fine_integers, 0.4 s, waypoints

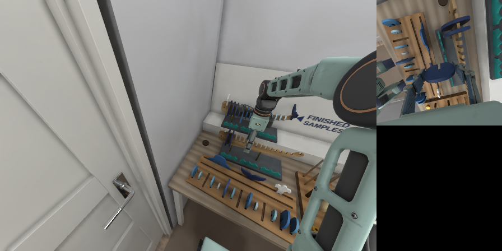R 526 100 212, -1 0 -100, 100 -4 -1, 81. Base. Camera -4 173 699, 69 34 -64, 44 -90 0
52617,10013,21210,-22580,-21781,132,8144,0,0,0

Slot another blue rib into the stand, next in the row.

61034,16224,23210,-22361,-22150,78,7383,-7,0,-2
